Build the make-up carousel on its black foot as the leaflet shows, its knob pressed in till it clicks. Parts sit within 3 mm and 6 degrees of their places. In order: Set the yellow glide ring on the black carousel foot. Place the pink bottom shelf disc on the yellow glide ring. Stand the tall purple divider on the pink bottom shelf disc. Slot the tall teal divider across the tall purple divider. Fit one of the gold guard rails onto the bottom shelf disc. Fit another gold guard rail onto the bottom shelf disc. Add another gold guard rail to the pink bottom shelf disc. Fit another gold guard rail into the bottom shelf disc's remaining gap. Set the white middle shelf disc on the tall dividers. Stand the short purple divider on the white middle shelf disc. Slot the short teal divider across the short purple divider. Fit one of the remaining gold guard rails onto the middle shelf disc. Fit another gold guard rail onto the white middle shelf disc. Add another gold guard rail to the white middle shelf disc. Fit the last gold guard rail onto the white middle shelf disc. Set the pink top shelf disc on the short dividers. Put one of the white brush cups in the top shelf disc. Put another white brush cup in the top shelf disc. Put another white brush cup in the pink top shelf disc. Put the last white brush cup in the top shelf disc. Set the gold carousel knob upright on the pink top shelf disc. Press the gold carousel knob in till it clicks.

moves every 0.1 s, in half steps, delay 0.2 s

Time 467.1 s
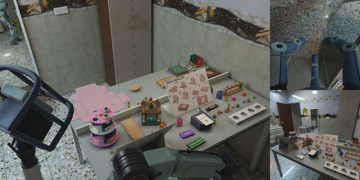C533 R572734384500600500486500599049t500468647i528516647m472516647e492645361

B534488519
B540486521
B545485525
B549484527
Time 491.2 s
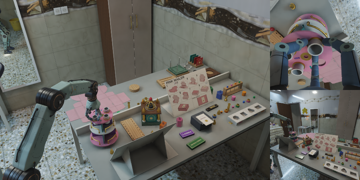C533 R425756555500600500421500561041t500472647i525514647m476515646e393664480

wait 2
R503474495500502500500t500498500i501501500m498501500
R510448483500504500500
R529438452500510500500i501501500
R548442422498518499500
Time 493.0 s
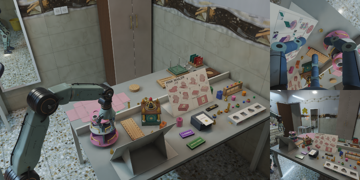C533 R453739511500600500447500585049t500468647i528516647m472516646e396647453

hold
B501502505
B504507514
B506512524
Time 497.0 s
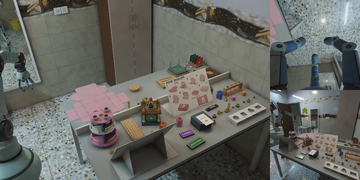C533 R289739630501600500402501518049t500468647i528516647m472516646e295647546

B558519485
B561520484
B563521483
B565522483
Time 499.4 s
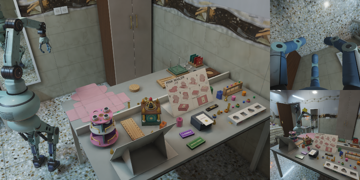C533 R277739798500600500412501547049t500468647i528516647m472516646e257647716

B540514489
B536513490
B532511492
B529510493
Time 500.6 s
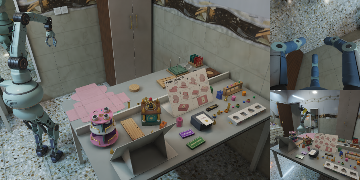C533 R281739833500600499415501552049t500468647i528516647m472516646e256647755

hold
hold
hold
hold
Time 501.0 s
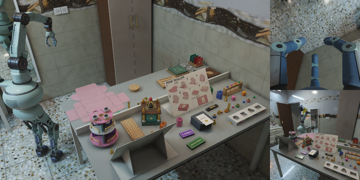C533 R281739832500600500415501552049t500468647i528516647m472516646e256647755

hold
B502500498
B506499495
B511499491
B516499487
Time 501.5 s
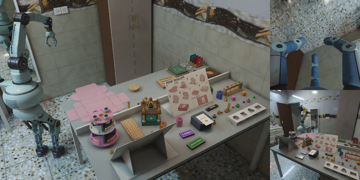C533 R282739832500600500415501553049t500468647i528516647m472516646e256647755

B520498483
B524498480
B528498477
B533497473
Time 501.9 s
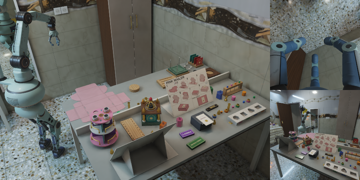C533 R289739838500600500417501556049t500468647i528516647m472516646e260647761

B537496469
B541495466
B543495463
B547495460
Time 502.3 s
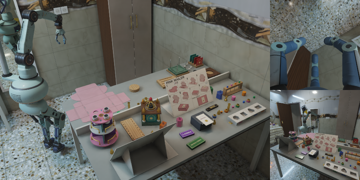C533 R306739847500600500422501563049t500468647i528516647m472516646e269647772

B550495458
B554494455
B557493452
B559493451
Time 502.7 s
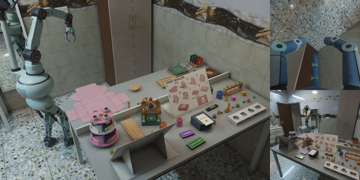C533 R330739858500600500431501572049t500468647i528516647m472516646e284647788

B561492449
B565492445
B567492444
B567492444
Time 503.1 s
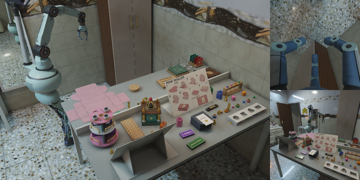C533 R363739867500600500443501582049t500468647i528516647m472516646e306647804

B570491441
B571490440
B573490439
B574490438
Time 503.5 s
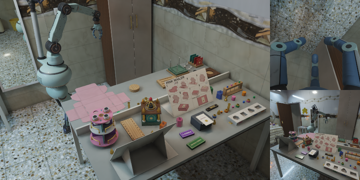C533 R401739871500600499459501591049t500468647i528516647m472516646e334647819

B574491438
B574490437
B574490437
B574490438
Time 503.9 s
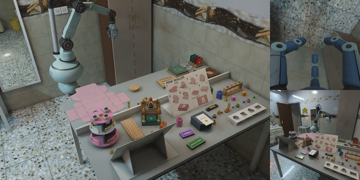C533 R443739868500600499477501597049t500468647i528516647m472516646e366647830

B572491440
B572491439
B570491441
B570491441
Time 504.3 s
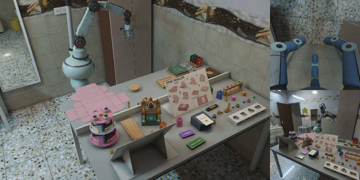C533 R483739857500600499495501600049t500468647i528516647m472516646e401647834

B568491443
B565492445
B564492447
B561493449
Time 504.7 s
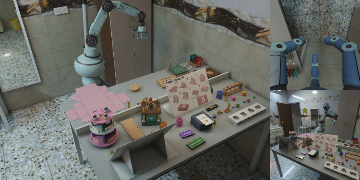C533 R518739840500600499513501599049t500468647i528516647m472516646e433647832

B559493450
B557493452
B553494456
B549495459
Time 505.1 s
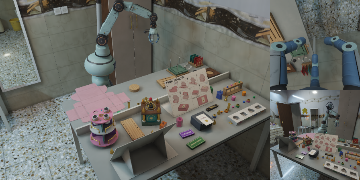C533 R545739820500600500529501596049t500468647i528516647m472516646e461647825

B546495461
B543495464
B540496467
B535497471
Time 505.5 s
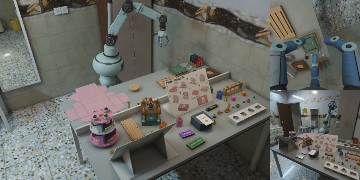C533 R565739801500600500541501591049t500468647i528516647m472516646e482647816

B531497474
B527497477
B523498480
B518498484
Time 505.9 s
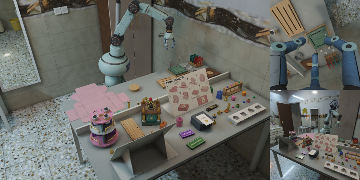C533 R577739786499600500548501588049t500468647i528516647m472516646e497647808

B514499488
B510499492
B505500496
hold
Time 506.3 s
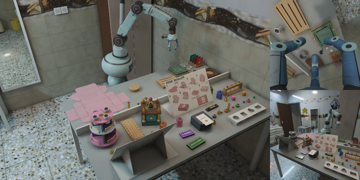C533 R583739778499600500552501585049t500468647i528516647m472516646e505647804

hold
hold
hold
hold
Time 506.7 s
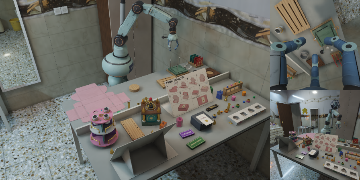C533 R583739778500600500553501585049t500468647i528516647m472516646e506647803

R502516480500502500500
R504532461500506500500
R506546439500510500500
R508558424500510500500
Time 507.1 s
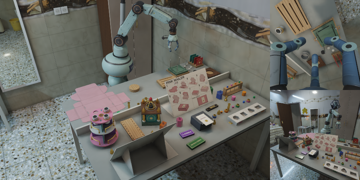C533 R583741775500600500554501584049t500468647i528516647m472516646e507647802

R509568411500512500500
R510570407498514499500
R509572406498514499500
R509572406498514499500
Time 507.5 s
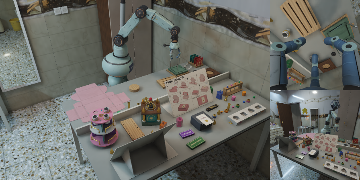C533 R586754758499600500561500579049t500468647i528516647m472516646e514655794

R510568412498512499500
R509568414498512499500
R509560423499512497500
R508552433499510497500
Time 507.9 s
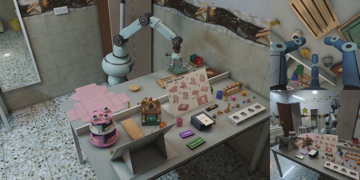C533 R588770737499600500569501573049t500468647i528516647m472516646e522668781

R505546441498508499500
R505538450500506500500
R505530462500506500500
R503524470
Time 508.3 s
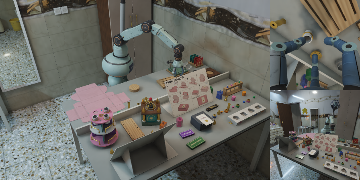C533 R590781723500600500574500568049t500468647i528516647m472516646e527681771

R502512485498502499500
hold
hold
R500500500
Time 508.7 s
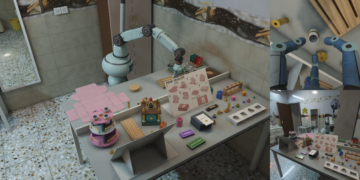C533 R590786718500600500575500566049t500468647i528516647m472516646e528688767

R501504498
R503526495
R507548492
R508560490
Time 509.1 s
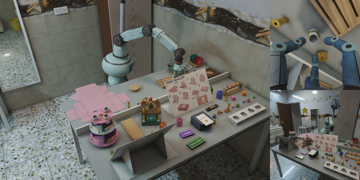C533 R591786717500600500575500566049t500468647i528516647m472516646e528688767

R504558493
R502548497
R501534498
R500518500
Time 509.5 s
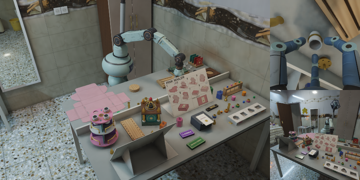C533 R592799716500600500575500566049t500468647i528516647m472516646e531697764

hold
hold
hold
Rt500505500i495497500m504498500
hold
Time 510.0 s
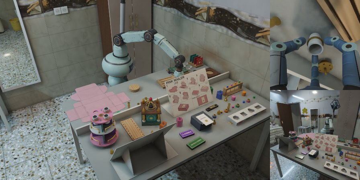C533 R592802716500600500575500566049t500468647i528516647m472516646e531700764

Rt500505500i495497500m504498500
Rt500505500i495497500m504498500
Rt500505500i495497500m504498500
Rt500505500i495497500m504498500
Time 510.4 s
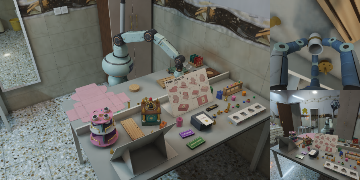C533 R592802716500600500575500566038t500473647i523513647m476514646e531700764

Rt500501500i499500500m504498501
Rt500503499i496497498m503498499
Rt500507497i490494495m508495496
Rt500509496i488493494m509494495
Ri489494495m509495496
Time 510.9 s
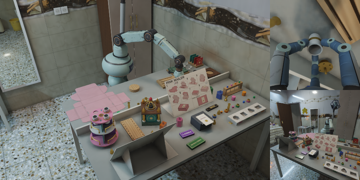C533 R592802716500600500575500566033t500476647i521512647m479513647e531700764

hold
Ri490493496
hold
hold
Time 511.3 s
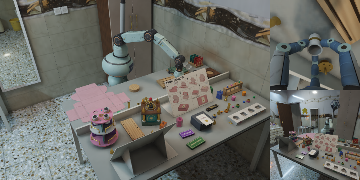C533 R592802716500600500575500566031t500477646i519512646m479512646e531700764

R500474500
R500446500
R500420500
R497402501500502500500
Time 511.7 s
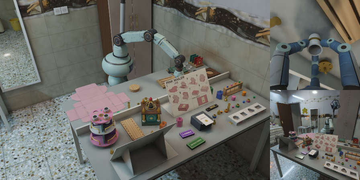C533 R592800716500600500575500566031t500477646i520512647m479512646e531698764

R489392503500504500500
R477388508
R455392511500504500500
R434404516500506500500t500509496i488492494m511493495
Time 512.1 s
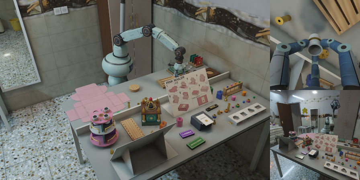C533 R591779716500600500576500565031t500477646i520512647m479512646e527686767

R422410521502508501500t500508497i490493495m509494496
R417414522502508501500t500509497i488492494m511493495
R419420521501506503500t500510496i487491493m512493494
R424422522501506503500t500511496m513492494
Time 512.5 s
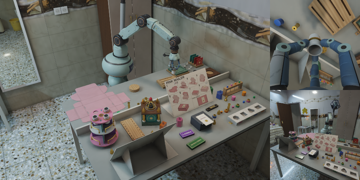C533 R578757719501600500579499561031t500477646i519511647m479512646e515666773

R428428517
R436436517502504501500m512493494
R447448514502506501500
R455454511
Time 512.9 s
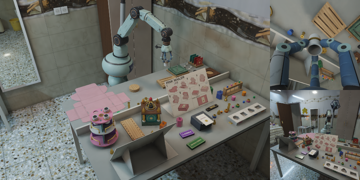C533 R561740724501600499582500558030t500477646i519511646m480512646e501651782

R466464508499502502500t500510496i489493495m510494496
R476474507499502502500t500508497i491494496m508495497
R486484504
hold
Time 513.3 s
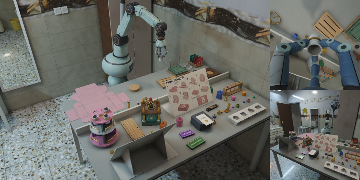C533 R550730726501600499583500555030t500476647i519511646m480512646e493645788

R501500498502500501500
hold
hold
hold
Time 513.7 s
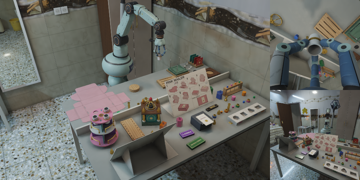C533 R548728727500600500584500555031t500476647i519511646m479512646e492644789

B498500502
B494500505
B490501508
B487501511
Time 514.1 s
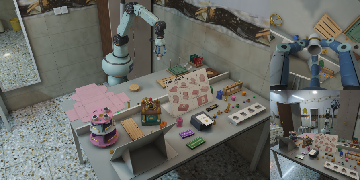C533 R549728727500600500583500555031t500476647i519511646m479512646e492644789

B483501514
B480502518
B476502521
B472502524
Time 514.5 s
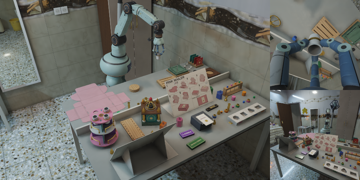C533 R546728732500600500581500558031t500476647i519511646m479512646e487644792

B468502527
B465502530
B463502533
B460502536
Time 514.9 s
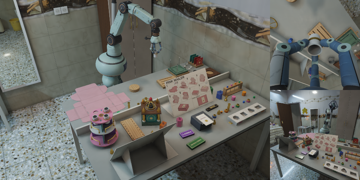C533 R540728743500600500576500565031t500476647i519511646m479512646e478644797

B456502538
B453502540
B450502543
R498500499 B446502547
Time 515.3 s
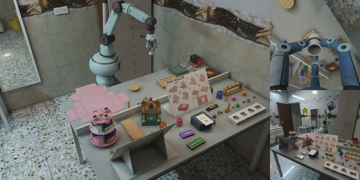C533 R530728758500600500569500573031t500476647i519511646m479512646e463644804

B444502549
B443502550
B439502553
B437503554
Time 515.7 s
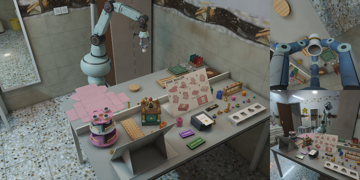C533 R514728775500600500557500582031t500476647i519511646m479512646e442644811

B434503557
B433502558
B431502560
B431502560
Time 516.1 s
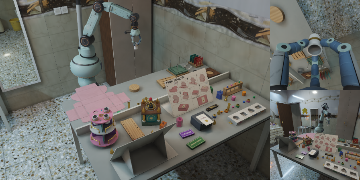C533 R494728792500600500543500590031t500476647i519511646m479512646e417644815

B429502562
B429502561
Ri492493497m508494496 B426502564
B425502565
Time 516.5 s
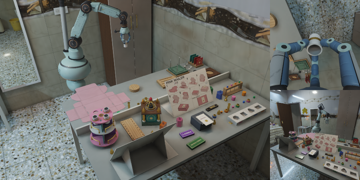C533 R468728806500600500525500597031t500476647i519511646m479512646e388644815

B425502565
B425502565
B425501565
B426501564
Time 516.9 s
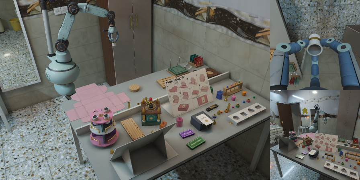C533 R438728816500600500505500600031t500476647i520511647m480512646e358644808

B425502565
B425502566
B427502564
B427502563
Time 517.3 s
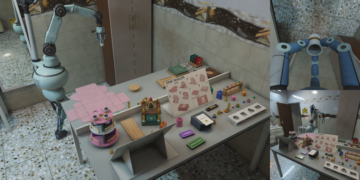C533 R407728819500600500485500599031t500476647i520511647m480512646e330644796

Rt500509497i490494496 B428502562
B430502560
B432502560
B432502560
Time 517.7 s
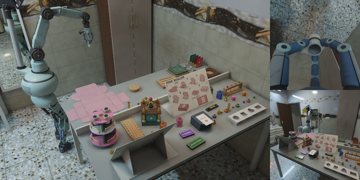C533 R376728816500600500467500594031t500476647i520511647m479512646e305644778

B433502558
B436502555
B439502553
B441503551
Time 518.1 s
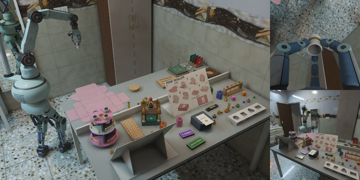C533 R349728808500600500450500587031t500476647i520511647m479512646e286644758

B443503549
B445502548
B448502545
B451502543
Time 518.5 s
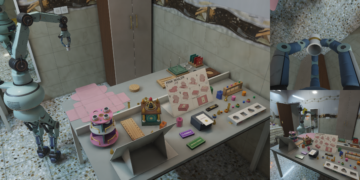C533 R326728797500600500437500578031t500476647i520511647m479512646e271644738

B454502540
B456502538
B461502534
B463502532
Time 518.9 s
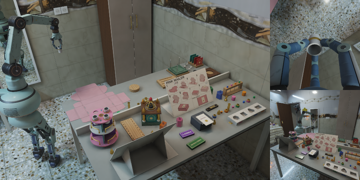C533 R310728786500600500428500569031t500476647i520511647m479512646e263644719

B466502529
B470502526
Ri491493496 B473502524
B477502520
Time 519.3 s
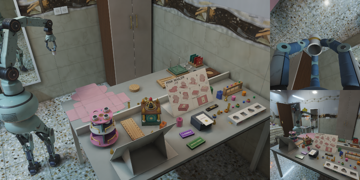C533 R298728776500600500421500562031t500476647i520511647m479512646e258644705

B481502517
B485501513
B489501510
B492500507
